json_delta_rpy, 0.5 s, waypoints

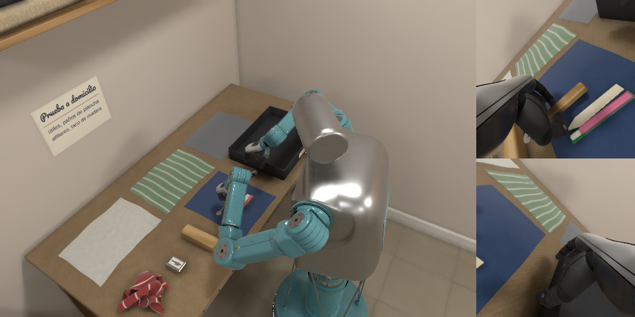R 423 -235 893, 0 0 -100, 98 -21 0, 48, tips 15 4 123, 15 90 124, 6 44 74. L 448 -7 864, -15 4 -99, -97 21 15, 6, tips 18 -31 107, 18 -60 108, 7 -45 65. Base. Camera -10 852 2006, 31 -67 -68, -92 -38 -6

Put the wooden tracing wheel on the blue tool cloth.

{"right": {"position": {"x": -0.1, "y": 0.0, "z": -0.1}, "rotation": {"roll": 0.0, "pitch": 0.0, "yaw": 0.1}, "thumb": {"thumb_x": 0.1, "thumb_y": 0.5, "thumb_z": -0.4}, "index": {"index_x": 0.1, "index_y": -0.1, "index_z": 0.0}, "middle": {"middle_x": 0.0, "middle_y": 0.0, "middle_z": 0.1}}, "left": {"position": {"x": -24.3, "y": -45.0, "z": -24.2}, "rotation": {"roll": 0.8, "pitch": 3.9, "yaw": 0.1}, "grip": 0.02, "thumb": {"thumb_x": -0.2, "thumb_y": -1.3, "thumb_z": -1.1}, "index": {"index_x": 0.8, "index_y": 4.4, "index_z": -2.0}, "middle": {"middle_x": 0.0, "middle_y": -0.1, "middle_z": 0.0}}}
